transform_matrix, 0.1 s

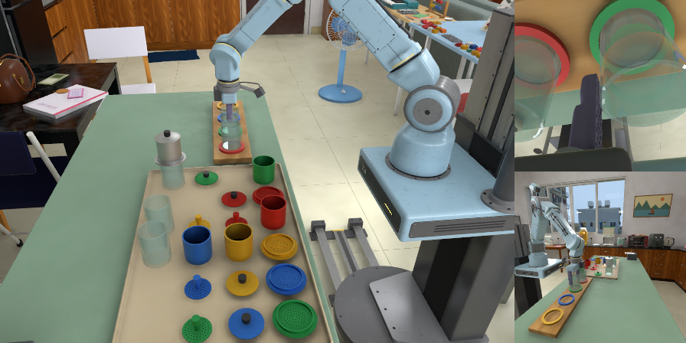R 548 -246 904, 0 0 -100, -2 -100 0, 72. Base. Camera 587 881 1428, -9 -84 -54, -99 11 0
matrix: 1.000 -0.020 0.005 0.548 -0.020 -1.000 0.000 -0.246 0.005 0.000 -1.000 0.904; gripper: 0.072
base: 0.000 0.000 0.000

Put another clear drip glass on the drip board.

matrix: 1.000 -0.019 0.005 0.548 -0.019 -1.000 0.000 -0.245 0.005 0.000 -1.000 0.910
